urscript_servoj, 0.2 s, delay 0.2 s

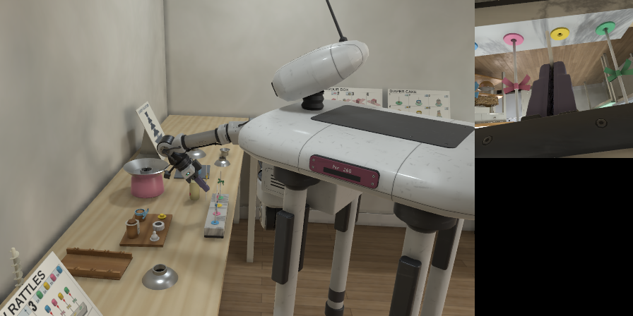R joints 50 111 -109 85 -77 111 -18, 708 -198 124, -45 -45 -77, 72 -69 -1, 3. Torso joints 645. Base. Camera -301 865 793, 59 -73 -35, -77 -63 2
servoj([0.8665, 1.9411, -1.9104, 1.4912, -1.3521, 1.9454, -0.3170])
rq_move(249)
set_torso([0.645])
set_base([0.000, 0.000, 0.0000])

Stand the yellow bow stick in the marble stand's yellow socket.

servoj([0.8831, 1.9255, -1.9377, 1.4979, -1.4005, 1.9144, -0.3395])
rq_move(254)
